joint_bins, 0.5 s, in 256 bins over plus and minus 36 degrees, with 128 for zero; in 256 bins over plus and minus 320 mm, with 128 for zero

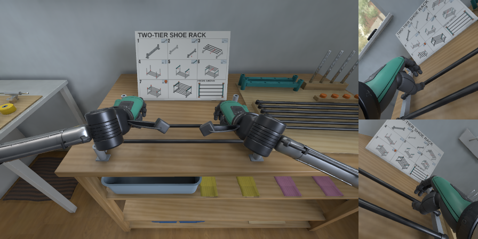R joints 58 53 -55 128 12 -72 69, 569 -133 65, 43 6 -90, 90 -2 43, 23, tips 15 28 124, 23 66 125, 7 66 125, -10 40 66, -21 39 60. L joints 84 54 -79 127 17 -78 77, 571 129 79, 43 5 -90, -90 1 -43, 24, tips 15 -28 125, 24 -66 125, 6 -67 125, -10 -41 65, -21 -39 59. Torso joints 156. Base. Head 0 27. Camera 198 0 402, 75 0 -66, 0 -100 0

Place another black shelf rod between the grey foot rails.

150 119 126 129 139 103 115 61 128 128 128 128 128 128 128 128 128 128 128 128 128 128 128 132 134 137 132 141 132 127 62 128 128 128 128 128 128 128 128 128 128 128 128 128 128 128 128 128 128 128 128 128
